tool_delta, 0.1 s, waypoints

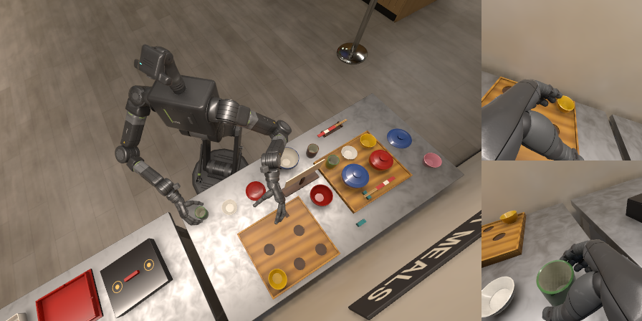R -322 1156 234, 78 63 -3, -1 -3 -100, 74, tips 15 2 124, 21 91 125, 4 92 125, -12 92 122, -27 93 107. L 15 963 189, -54 50 -68, -78 0 63, 96, tips 15 10 124, 21 -103 125, 4 -103 125, -13 -104 122, -28 -102 103. Base. Camera 1215, -9 91 41, 100 10 0

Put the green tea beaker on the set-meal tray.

R500500500500500500487t500506500i500491500m500492500r500492500l500490502 L500499500500500500499t500500500i500500500m500500500r500499499l500501500 B500500500
